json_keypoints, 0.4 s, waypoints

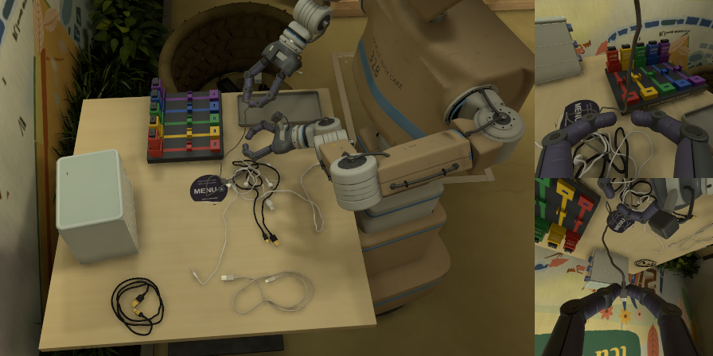R 437 -48 270, 71 26 -65, -34 94 0, 4, tips 0 -11 145, 0 9 146. L 449 -73 92, 77 -50 -39, -54 -84 0, 16, tips 0 16 130, 0 -16 130. Base. Camera 685 729 1124, -20 -53 -82, -94 34 1
{"right": {"points": [351.0, -78.9, 348.0, 440.5, -59.4, 269.6, 432.6, -37.2, 269.6], "thumb": [0.0, -10.8, 145.4], "index": [0.0, 9.4, 145.9]}, "left": {"points": [355.7, -13.4, 138.2, 438.9, -88.4, 91.5, 458.3, -58.2, 91.5], "thumb": [0.0, 16.5, 130.0], "index": [0.0, -16.0, 130.4]}, "base": [0.0, 0.0, 0.000]}

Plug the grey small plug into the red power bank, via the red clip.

{"right": {"points": [351.1, -78.8, 348.1, 440.0, -57.5, 269.7, 433.3, -38.7, 269.7], "thumb": [0.0, 26.3, 119.3], "index": [0.0, -38.7, 102.2]}, "left": {"points": [370.1, -28.8, 129.8, 455.7, -102.0, 84.7, 474.5, -71.0, 84.7], "thumb": [0.0, 16.6, 130.1], "index": [0.0, -16.3, 130.5]}, "base": [0.0, -0.1, 0.000]}
